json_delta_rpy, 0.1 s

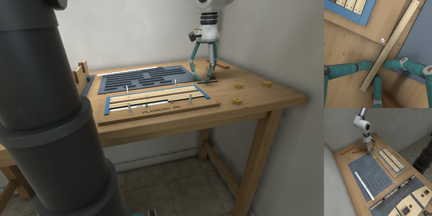R 353 -434 832, -1 0 -100, 99 -11 -1, 26, tips 0 -19 200, 17 10 200, -17 9 199. Base. Camera -242 -130 1070, 86 -17 -49, -23 -97 -6

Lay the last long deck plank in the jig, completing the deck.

{"arm": {"grip": 0.14, "thumb": {"thumb_x": 0.0, "thumb_y": 1.6, "thumb_z": 0.1}, "middle": {"middle_x": 1.0, "middle_y": -0.7, "middle_z": 0.1}}}
